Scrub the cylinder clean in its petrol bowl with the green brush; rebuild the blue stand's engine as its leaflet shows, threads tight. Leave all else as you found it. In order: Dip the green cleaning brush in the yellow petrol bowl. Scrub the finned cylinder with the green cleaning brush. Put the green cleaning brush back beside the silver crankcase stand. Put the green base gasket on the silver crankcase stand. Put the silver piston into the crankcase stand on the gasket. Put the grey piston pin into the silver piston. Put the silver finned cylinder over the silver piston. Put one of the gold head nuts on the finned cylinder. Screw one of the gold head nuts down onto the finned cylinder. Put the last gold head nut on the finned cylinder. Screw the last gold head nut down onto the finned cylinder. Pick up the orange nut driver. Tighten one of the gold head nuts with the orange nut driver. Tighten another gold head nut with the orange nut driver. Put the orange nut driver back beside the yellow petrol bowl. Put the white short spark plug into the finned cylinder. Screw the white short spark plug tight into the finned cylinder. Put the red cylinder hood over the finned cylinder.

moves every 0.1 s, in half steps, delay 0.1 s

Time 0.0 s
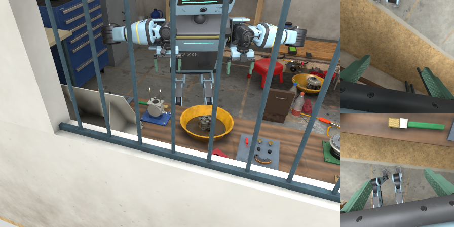C537 R498673576501600499400501499110e423631595 L593680580500600501600500500110e667638601

hold
B500499500
B500497500
B500494500
B500491500
B501487500
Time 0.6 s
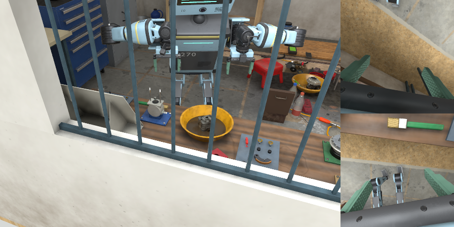C537 R497673576501600499400501499110e422631595 L592680580500600501600500500110e665638601

B501484500
B501482500
B500479500
B500477500
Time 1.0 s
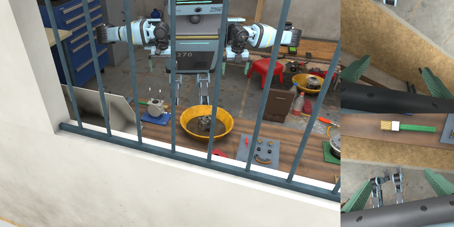C537 R489673575501600499400501499110e413631595 L584680580500600501600500500110e657638601

B501474500
B501472500
B501470500
B501468500
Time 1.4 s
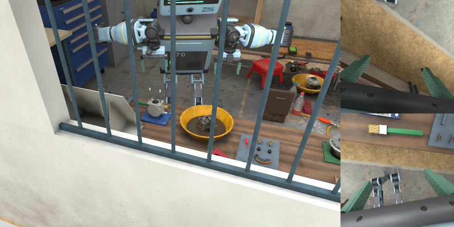C537 R479673575501600499400501499110e404631594 L574680580500600501600500500110e648638600

B501466500
B501465500
B501464500
B501463500
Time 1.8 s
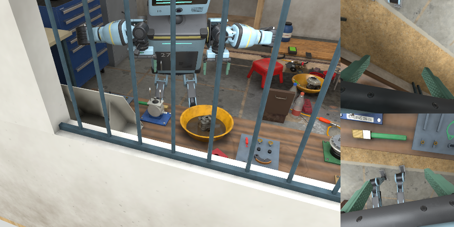C537 R464673575501600499400501499110e390631594 L559680579500600501600500500110e633638600

B501462500
B502461500
B502460500
B501461500
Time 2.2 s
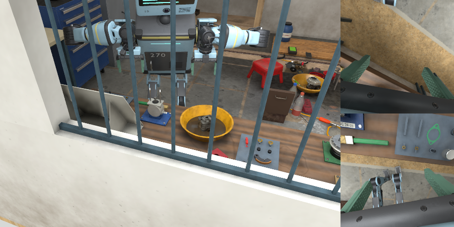C537 R446673574501600499400501499110e368631593 L540680578500600501600500500110e612638599

B501462500
B501462500
B501462500
B501464500
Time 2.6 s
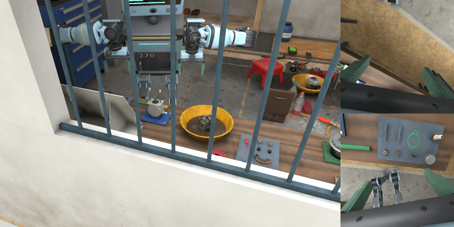C537 R429673573501600499400501499110e352631592 L523680578500600501600500500110e595638598

B501465500
B501466500
B501468500
B501470500
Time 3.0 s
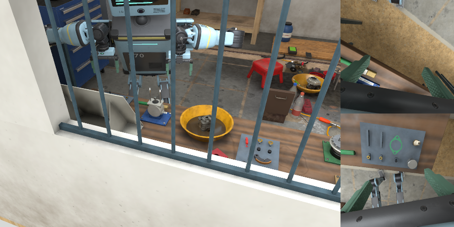C537 R415673573501600499400501499110e340631592 L510680577500600501600500500110e583638598

B501472500
B501474500
B501476500
B501479500
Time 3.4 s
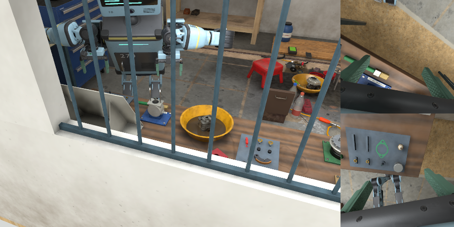C537 R401673572501600499400501499110e325631591 L496680577500600501600500500110e568638597

B500482500
B500485500
B500487500
B501490500
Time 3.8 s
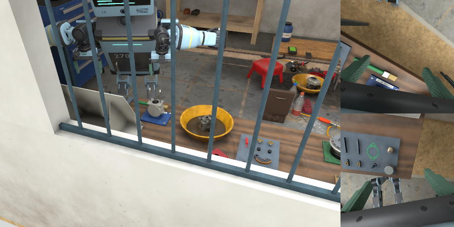C537 R393673572501600499400501499110e318631591 L488680576500600501600500500110e561638597

B501493500
hold
hold
hold
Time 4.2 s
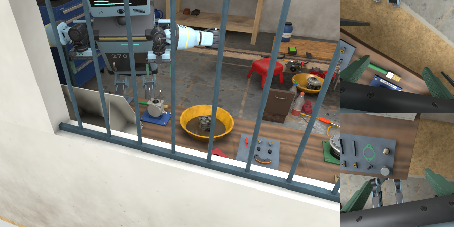C537 R391673571501600499400501499110e316631591 L486680576500600501600500500110e559638597

L493504489494484501460
L485510476488468499460
L480514466481456496460
L477514460479448496460
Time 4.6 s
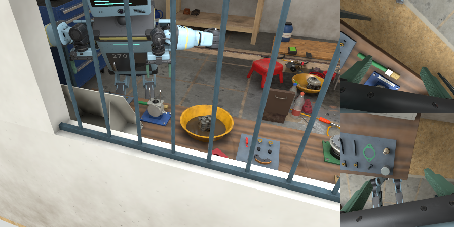C537 R391673571501600499400501499110e316631591 L484682573501600495599499517087e557638594

L477514458479444494460
L479514458479444490466
L479514460480444488500e445484460
L479514460480444488500e437480461
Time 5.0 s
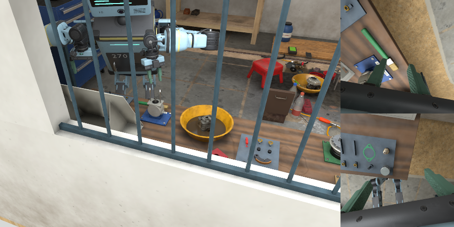C537 R391673571501600499400501499110e316631591 L479685563513597482583499556032e547635586

L479514462482444486500e429468464
L482514464484444484500e426462468
L482514466488444481500e416452474
L482516468490448481500e417466476
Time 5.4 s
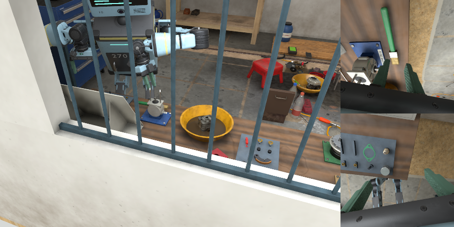C537 R391673571501600499400501499110e316631591 L476688556531593479556500583032e535630580

L485520476492458485500e429482480
L488528483495470491500e446490486
L495518491497484494500e469494494
Le490496499
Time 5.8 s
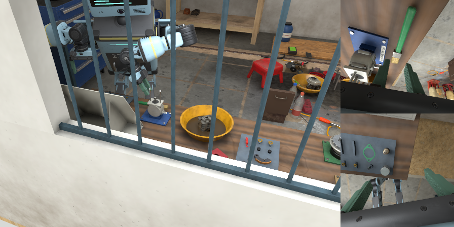C537 R391673571501600499400501499110e316631591 L472693550547587487526500597032e519624575

hold
hold
L495520505500502500500
L489540509500504500500
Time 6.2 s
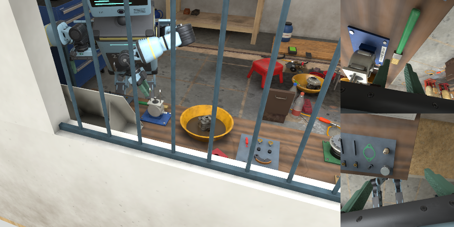C537 R391673572501600499400501499110e316631591 L472694550549587488524500597032e518625574

L487550510500506500500
L489548509500508502500
L493542507
L495536505500504500500
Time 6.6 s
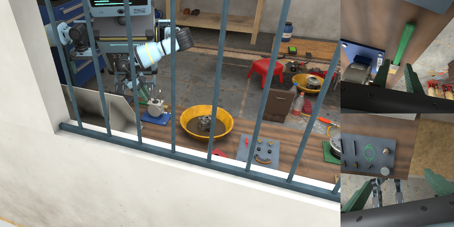C537 R391673571501600499400501499110e316631591 L470703552548587486528500596032e516629573

L496530502
L498526502
L498514500
hold
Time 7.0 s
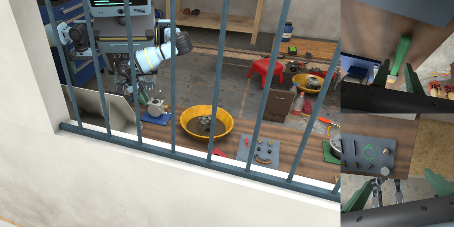C537 R391673571501600499400501499110e316631591 L469710553548587485530500595032e515633571

L500500500
L500500500500500500468
hold
hold
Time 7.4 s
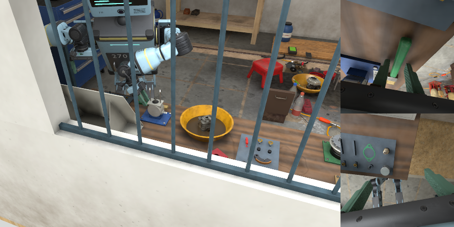C537 R391673571501600499400501499110e316631591 L469710553548587485530500595025e514634571

hold
hold
hold
L502482500
L504464500500500502500
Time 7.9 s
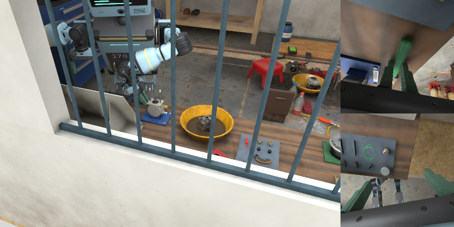C537 R391673571501600499400501499110e316631591 L469709553548587485530500595016e515633571

L515456492503498506500e530470515
L530454484503498512500
L549448474506496519500
L566442466509496525500
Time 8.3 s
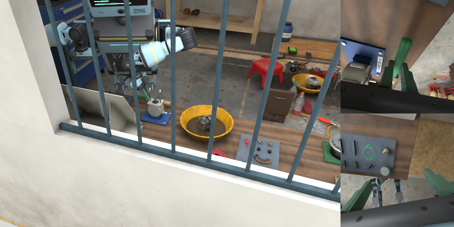C537 R391673571501600499400501499110e316631591 L476699549540591488528500596016e526628576

L574436461507494529500
L576436461507494529500
L576434459507496529500e577498551
L576434459509494529500e562498547
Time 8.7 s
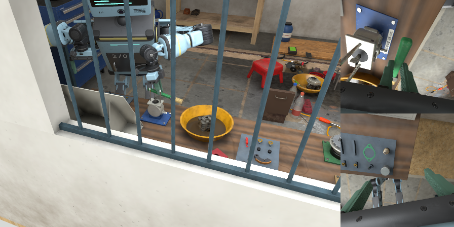C537 R391673571501600499400501499110e316631591 L490686542521598494525500597016e542627585

L574432461508494531500e549504539
L574434461508494531500e538506532
L578440459507494529500e525502523
L579448456505496530500
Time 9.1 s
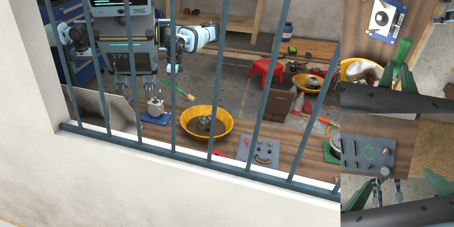C537 R391673571501600499400501499110e316631591 L507671533497600501521500598016e554628594

L585466454505496530500
L585488454505494530500
L564512464505496522500
L540524477503498512500
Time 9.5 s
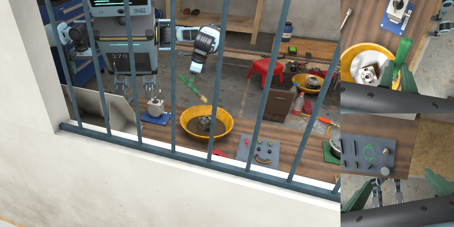C537 R391673571501600499400501499110e316631591 L525666523474596504517500599016e556631595

L517518490500498504500
hold
hold
hold
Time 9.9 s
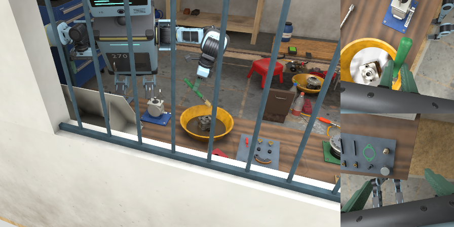C537 R391673571501600499400501499110e316631591 L528669522471595505516500599016e556633594

hold
hold
L498500500
L498500498
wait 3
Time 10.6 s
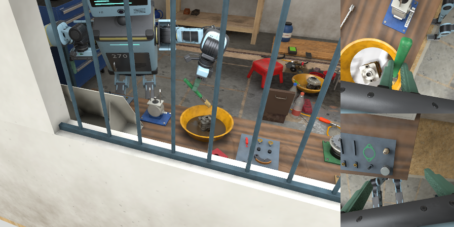C537 R391673571501600499400501499110e316631591 L528669521471596505516500599016e555633594

L488510487
L481522476
L486536480
L495546493500500498500
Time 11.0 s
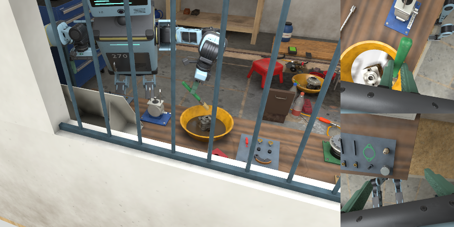C537 R391673571501600499400501499110e316631591 L525672518471595505516500599016e553634591

L500554500e508518503
L500554500e509514505
L500546500
L500538500
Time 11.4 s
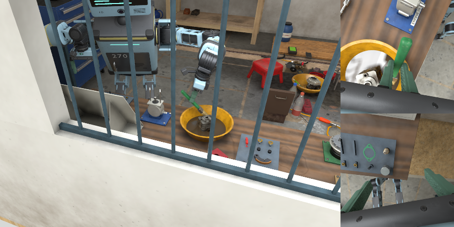C537 R391673571501600499400501499110e316631591 L525683518472596505516500599016e554638591

L500532500
L502524500
L502512500
L500500500
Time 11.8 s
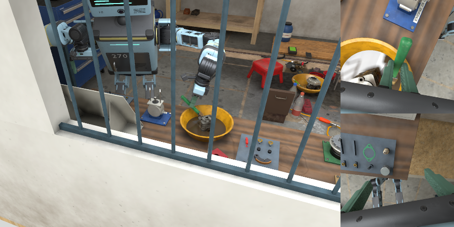C537 R391673572501600499400501499110e316631591 L525689518472596505516500599016e555641591

L498478500500500500500
L496450500500500498500
L496430502500500496500
L496426498499500494500
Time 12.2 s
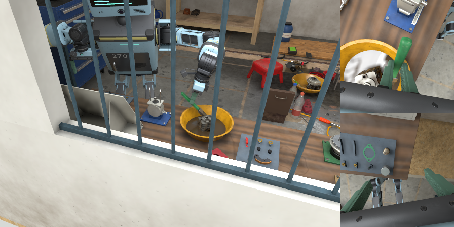C537 R391673571501600499400501499110e316631591 L525682518473596505516500599016e555639591

L496436484499500490500
L496452466498500484500
L496480448498500480500e433474458
L497506438496500480500e424486451
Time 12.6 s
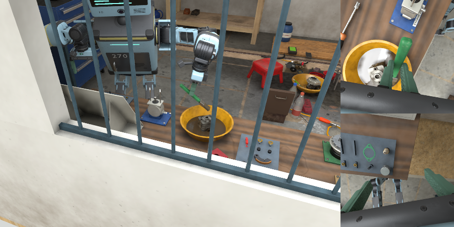C537 R391673572501600499400501499110e316631591 L524670511483599503516499599016e544631585

L498520448496500484500
L500526468497500490500
L500528482
L501528490500500498500
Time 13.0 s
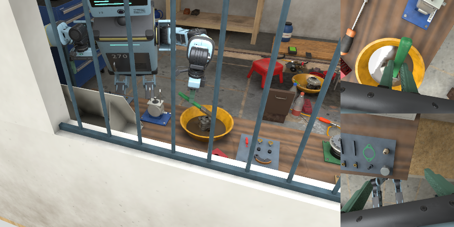C537 R391673571501600499400501499110e316631591 L524674503491600501516500599016e535632579

L498520484
L496510480
L496506496
L502504516
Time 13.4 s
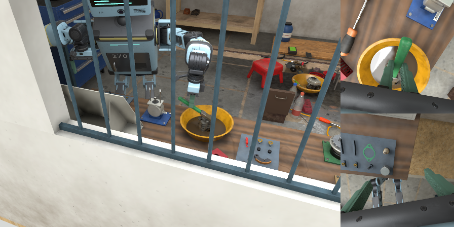C537 R391673571501600499400501499110e316631591 L523677500493600502516500599016e530634576

L505502526
L503502524
L499502506500500502500
L496502484
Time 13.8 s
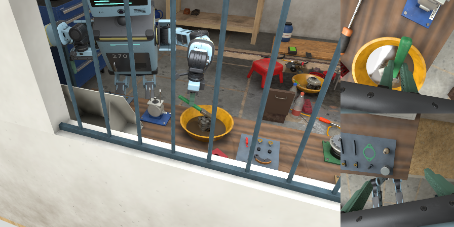C537 R391673572501600499400501499110e316631591 L524678505492600501516500599016e538634580

L495504472
L495504474
L500504496
L502504516
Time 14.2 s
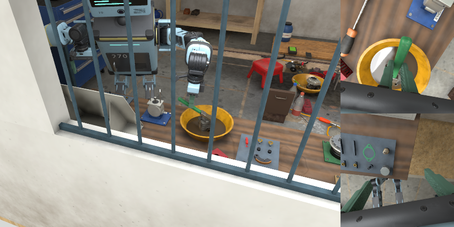C537 R391673571501600499400501499110e316631591 L523678501493600501516500599016e531635576

L505502526
L505502526
L501502506
L496502484
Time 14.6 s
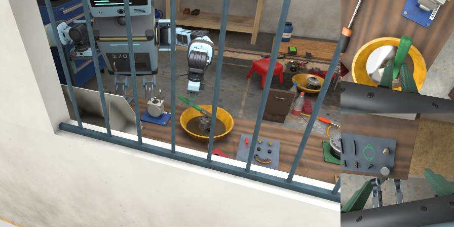C537 R391673572501600499400501499110e316631591 L524678505492600501516501599016e539634580

L493504473
L495504474
L499502494
L502502514e528490513
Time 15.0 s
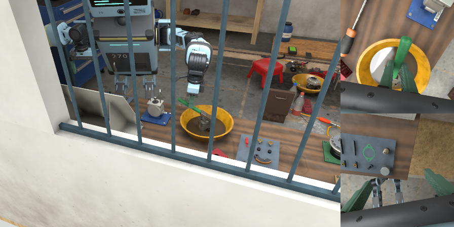C537 R391673571501600499400501499110e316631591 L523678500492600502516500599016e531635576

L505500526
L505500524
L500502504
L496502484
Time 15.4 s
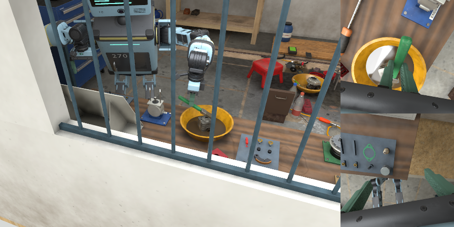C537 R391673572501600499400501499110e316631591 L524678505492600501516500599016e538633580

L493502473
L495502474
L499502494
L502502516
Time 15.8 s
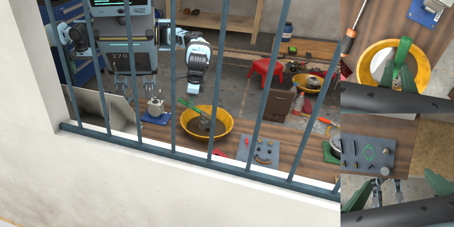C537 R391673571501600499400501499110e316631591 L523678500492600502516500599016e531634576

L505500528
L505500526
L500500504
L496500482
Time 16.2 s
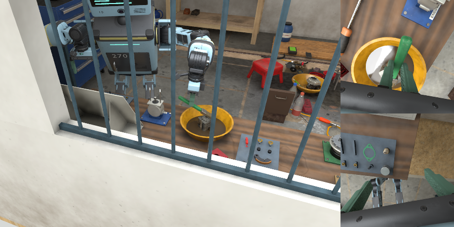C537 R391673572501600499400501499110e316631591 L524678505492600501516500599016e539634580

L493502473
L493502477
L500502496
L502500516
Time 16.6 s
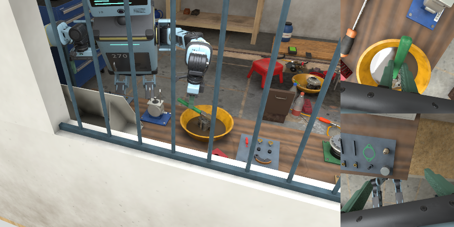C537 R391673571501600499400501499110e316631591 L523678500492600501516500599016e531635576

L505500528
L505500526
L500500504
L496500482
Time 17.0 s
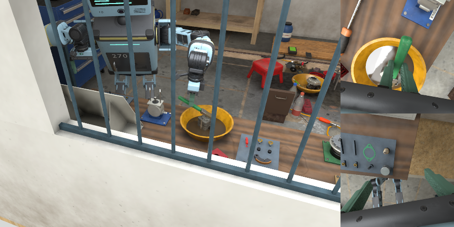C537 R391673572501600499400501499110e316631591 L524678505491600501516500599016e538634580

L493502473
L495502476
L500500496
L504500516
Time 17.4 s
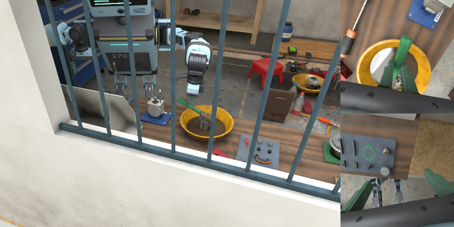C537 R391673571501600499400501499110e316631591 L523679501492600501516500599016e532635577

L505500526e543490525
L503500526
L501500506
L498500486
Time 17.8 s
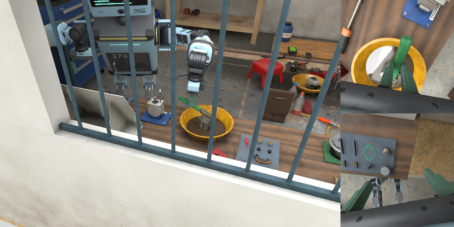C537 R391673572501600499400501499110e316631591 L524678505492600501516500599016e538634580

L496502484
hold
hold
hold
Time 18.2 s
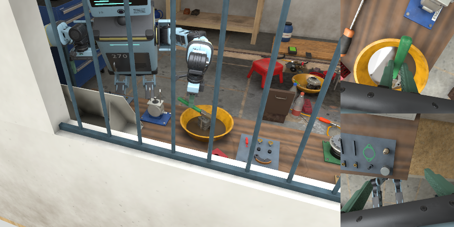C537 R391673572501600499400501499110e316631591 L523678503492600501516500599016e535634578

hold
hold
L499500488
L496500480
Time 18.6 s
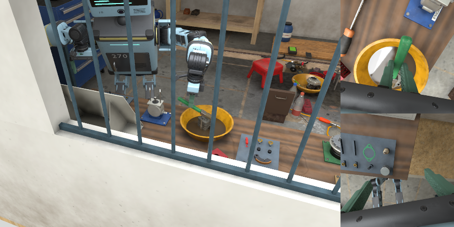C537 R391673571501600499400501499110e316631591 L523678502492600501516500599016e535634578

L497502494
L502500516
L505498528
L503500526
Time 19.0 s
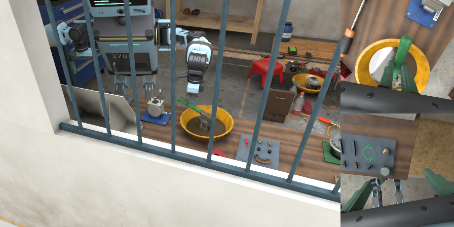C537 R391673572501600499400501499110e316631591 L523678504492600501516500599016e537634579

L500500504
L496502482
L493502475
L495502476
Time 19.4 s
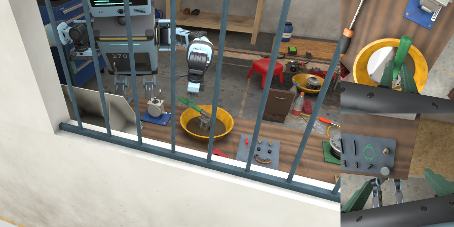C537 R391673571501600499400501499110e316631591 L523678502492600502516500599016e533635577

L499502494
L504500516
L505500528
L503500526
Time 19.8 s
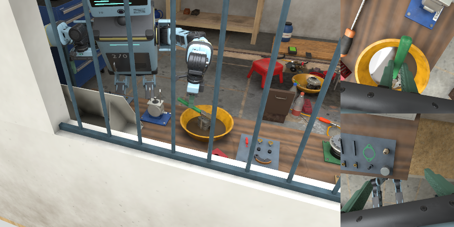C537 R391673571501600499400501499110e316631591 L523679503492600501516500599016e537634579

L500500504
L496502482
L493502475
L495502476
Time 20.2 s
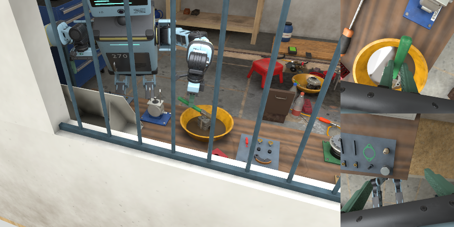C537 R391673572501600499400501499110e316631591 L523679502492600502516500599016e536635579

L499500494
L502500516e530492517
L505500528e545486525
L505500526e537494520
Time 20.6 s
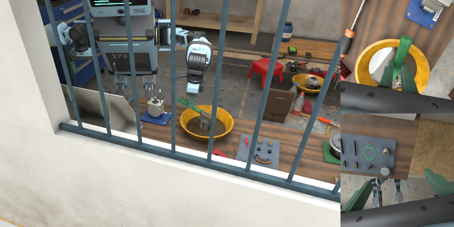C537 R391673571501600499400501499110e316631591 L523679504492600501516500599016e537633579

L500500504
L496502482
L493502473
L495502476
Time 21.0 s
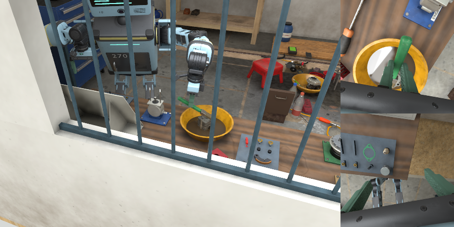C537 R391673571501600499400501499110e316631591 L523679502492600501516500599016e536634579

L500502496500500502500
L502500516
L505500528
L503500526
